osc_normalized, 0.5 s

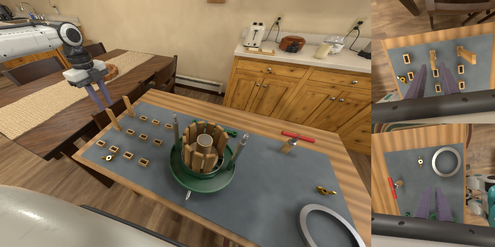R 380 -330 313, 0 0 -100, -93 36 0, 12. L 477 493 173, 0 0 -100, 99 -11 0, 32. Base. Head 17 46. Camera 147 24 520, 67 21 -72, 29 -96 0

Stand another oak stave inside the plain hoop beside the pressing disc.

[0.000, 0.000, 0.000, 0.000, 0.000, 0.000, 0.82, -0.001, 0.000, -0.265, 0.000, 0.000, 0.000, 0.50, 0.000, 0.000, 0.000, 0.000, 0.000]
